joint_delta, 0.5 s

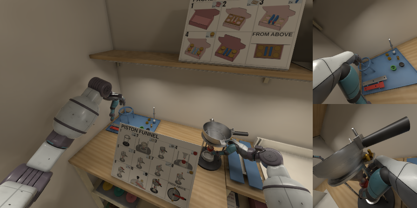R joints 18 26 8 96 82 -67 13, 647 -269 97, -3 88 -47, 100 4 0, 39, tips 21 29 153, 30 90 155, 5 87 154. L joints 52 36 -21 97 33 -89 18, 780 331 227, 0 7 -100, -100 3 1, 119, tips 22 30 142, 30 -146 143, 5 -146 144. Torso joints 553. Base. Camera 138 9 696, 85 9 -52, 10 -99 0

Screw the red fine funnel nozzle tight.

R387400529678142674813501t500500500i500498500m500500500 L502500500499500500499500t499500500i500500500m500500500 B500500500
